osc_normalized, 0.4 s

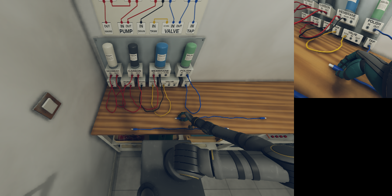R 363 -103 835, 16 47 -87, 98 4 20, 11, tips 14 28 105, 21 51 106, 5 52 106. Base. Head 0 52. Camera 13 158 1539, 62 0 -79, 0 -100 0

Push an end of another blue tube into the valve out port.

[0.000, 0.000, 0.000, 0.000, 0.000, 0.000, 1.00, 0.014, 0.124, -0.057, -0.014, -0.056, -0.026, 0.001, -0.050, -0.032, 0.000, 0.000, 0.000, 0.000, 0.000]
